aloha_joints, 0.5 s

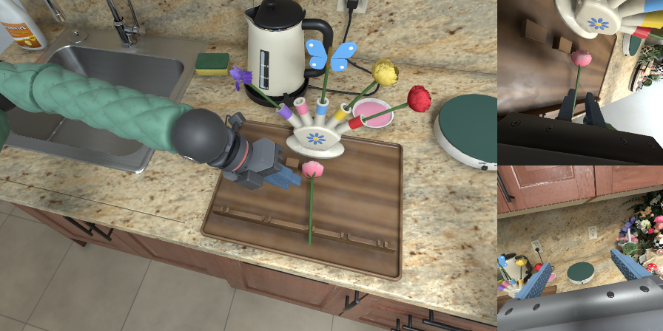R joints 28 46 39 138 -123 89 10, 537 -553 353, 100 2 -7, 3 -100 7, 110. L joints 93 34 -86 128 74 -52 -68, 593 -127 91, 23 -67 -70, 9 -70 70, 20. Torso joints 545. Camera 296 -197 631, 48 25 -84, 36 -93 -7
[1.618, 0.597, -1.493, 2.239, 1.296, -0.911, -1.191, 0.18, 0.492, 0.808, 0.680, 2.414, -2.140, 1.558, 0.183, 1.00, 0.545]

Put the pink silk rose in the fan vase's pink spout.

[1.582, 0.581, -1.492, 2.196, 1.402, -0.887, -1.229, 0.18, 0.493, 0.808, 0.680, 2.414, -2.139, 1.559, 0.183, 1.00, 0.545]
